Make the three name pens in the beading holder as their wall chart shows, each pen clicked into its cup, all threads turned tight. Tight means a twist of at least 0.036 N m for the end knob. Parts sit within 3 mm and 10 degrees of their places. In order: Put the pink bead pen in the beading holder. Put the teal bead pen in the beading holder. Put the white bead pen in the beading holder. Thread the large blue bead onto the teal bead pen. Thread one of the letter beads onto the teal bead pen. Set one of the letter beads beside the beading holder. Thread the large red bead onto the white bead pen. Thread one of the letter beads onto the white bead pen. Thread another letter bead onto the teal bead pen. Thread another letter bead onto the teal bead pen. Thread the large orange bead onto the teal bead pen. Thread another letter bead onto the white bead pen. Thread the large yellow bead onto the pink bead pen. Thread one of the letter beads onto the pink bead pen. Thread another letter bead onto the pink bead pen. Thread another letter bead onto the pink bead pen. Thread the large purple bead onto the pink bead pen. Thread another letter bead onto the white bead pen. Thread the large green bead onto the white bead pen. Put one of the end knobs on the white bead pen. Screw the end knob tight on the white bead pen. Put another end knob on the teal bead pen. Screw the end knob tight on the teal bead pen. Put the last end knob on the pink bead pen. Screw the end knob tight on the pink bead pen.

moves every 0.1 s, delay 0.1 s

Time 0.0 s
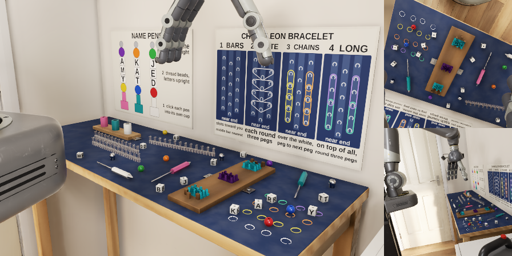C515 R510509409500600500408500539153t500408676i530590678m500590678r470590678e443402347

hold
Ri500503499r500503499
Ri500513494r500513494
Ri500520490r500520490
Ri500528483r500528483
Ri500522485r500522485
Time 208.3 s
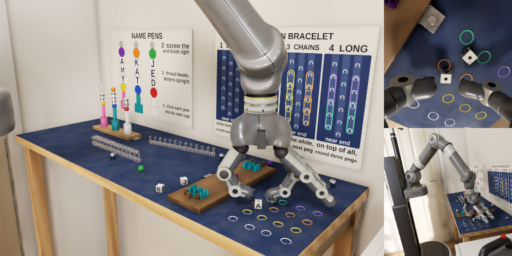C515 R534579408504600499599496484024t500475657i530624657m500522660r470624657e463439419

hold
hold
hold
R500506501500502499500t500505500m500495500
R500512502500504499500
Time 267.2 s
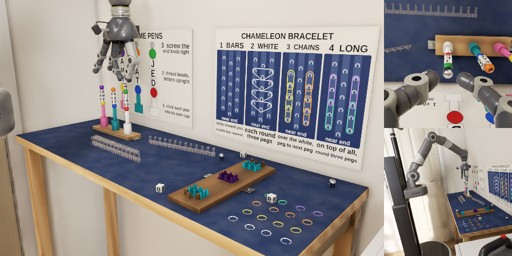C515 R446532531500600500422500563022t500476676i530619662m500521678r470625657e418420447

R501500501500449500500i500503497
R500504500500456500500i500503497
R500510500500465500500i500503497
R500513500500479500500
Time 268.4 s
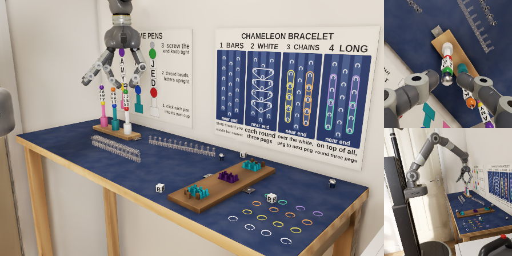C515 R446538532500600499401500483021t500477676i530619662m500521678r470625657e425423447

Rt500504500m500495500
Rt500504500m500495500
Rt500504500i500504496m500495500
R500500500500501500500t500502499m500496498
R500500500500510500500t500505498i500501499m500491496r500497503
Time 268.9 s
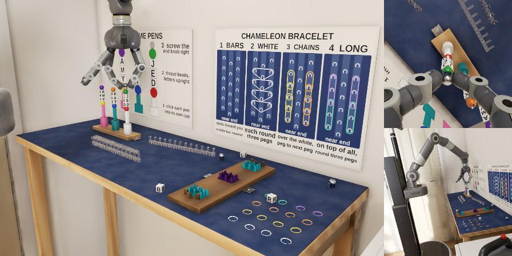C515 R446539532500600500401500483012t500480676i530621661m500516679r470625657e425423447

R500500500500522500500t500508496i500497502m500486493r500493506
R500500500500534500500i500494505m500486494r500491508
R500499500500545500500t500509497i500493505m500486494r500492506e486497506
R500499500500550500500i500495503r500492506
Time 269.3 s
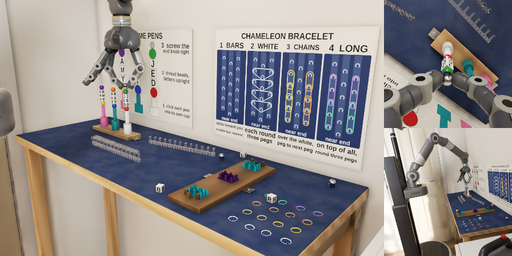C515 R446539532500600500401500515010t500481675i530614666m500515678r470619662e423422448

R500499500500551500500i500496502r500493505
R501499500500551500500i500494504
R500499500500551500500i500492505
R500499500500552500500
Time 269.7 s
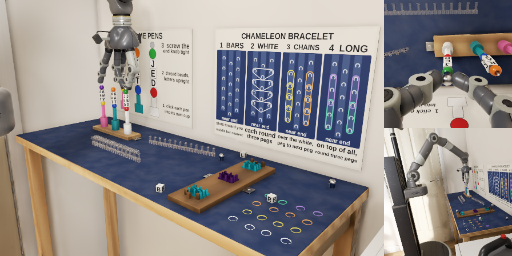C515 R446539532500600500441500581010t500482675i530608669m500515678r470607671e417422451

R500499500500553500500
R501499500500553500500
R500499500500554500500
R500499499500554500500i500498501r500502499
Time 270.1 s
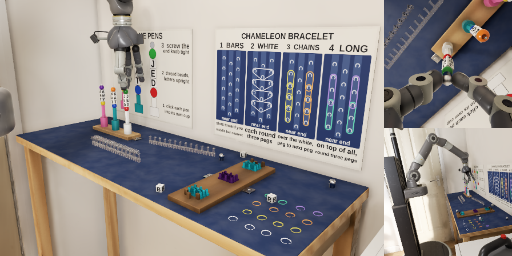C515 R447539532500600500518500598010t500481675i530602674m500515678r470606672e412421453

R500499499500554500500
R500499499500553500500
R500499500500553500500
R500499499500554500500
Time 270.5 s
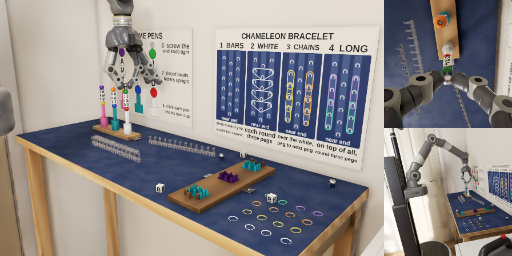C515 R447539532500600500585500552010t500481675i530600674m500515678r470607671e406422456

R500499499500554500500
R500499499500554500500
R500499499500554500500
R500499500500554500500
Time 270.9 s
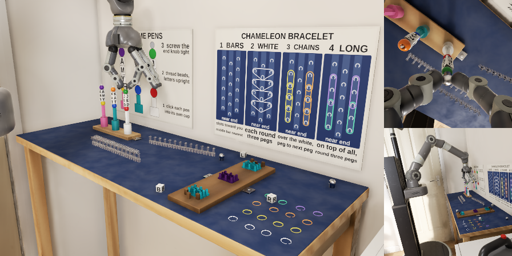C515 R447539532499600500596500472010t500481675i530600674m500515678r470608670e400423458

R500499500500553500500
R499499499500553500500
R499499499499554500500e480508510
R500499500499554500500
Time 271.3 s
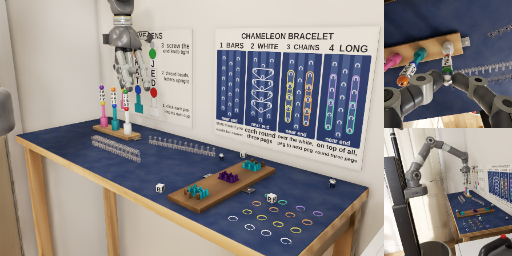C515 R447539532499600500544501410010t500481675i530600674m500515678r470608670e394425461

R500499500500553499500
R500499499500553499500
R499499500500554500500
R499499500500549500500
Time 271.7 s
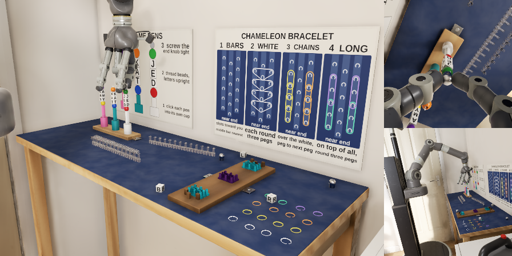C515 R446539532500600500463500407010t500481676i530600674m500514678r470608670e385429466

R500499500500539500500e481514511
R500499500500526500500e482515512
R500499500500511500500
R500499499500502500500
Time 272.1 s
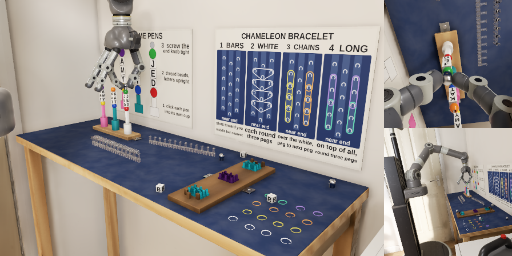C515 R446539532500600501416500445010t500481676i530600674m500515678r470608670e377435471

hold
R500499500
hold
hold
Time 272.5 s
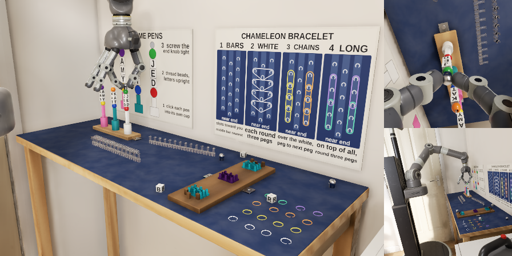C515 R446539532500600501415500447010t500481676i530600674m500515678r470608670e376435471

R500498499
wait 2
R500499500t500507497i500499500m500489496e497504502
Rt500503499m500496499e495506504
Rt500499500i500501500m500501500
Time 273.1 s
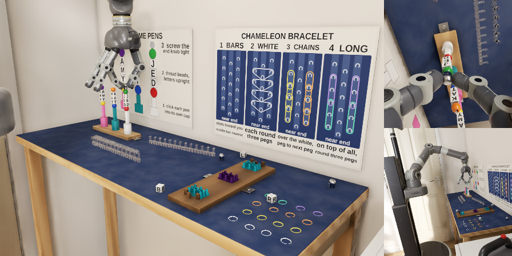C515 R446539532500600501415500447010t500481676i530600675m500515678r470608670e375436471

R500498499500498500500t500498500i500501500m500502500e496503502
R500492499500488500500t500497500m500503500
R500486500500475500500t500496500m500503500
R501485500500462500500t500497500i500503498m500504500r500502499
